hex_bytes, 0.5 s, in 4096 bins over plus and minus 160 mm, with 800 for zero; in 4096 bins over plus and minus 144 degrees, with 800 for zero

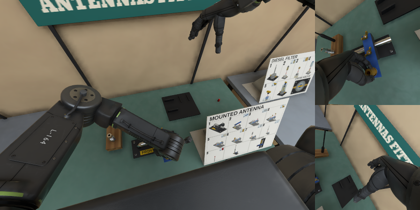R 140 191 361, -1 100 0, -63 0 78, 81, tips 13 -10 103, 18 89 104, 3 90 105, -11 90 102, -24 88 86. L 44 593 132, 25 91 -33, 57 -41 -71, 17, tips 12 -24 104, 21 -52 105, 5 -53 105, -8 -33 49, -18 -33 45. Base. Head -14 55. Camera 710, 0 82 57, 100 0 0

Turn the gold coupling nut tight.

8038058008008008000008008008008008008008008008008008008008008008008208118127FE695B11FA58008008008008008008008008007F47F57F27FE7F37F9800800800800800
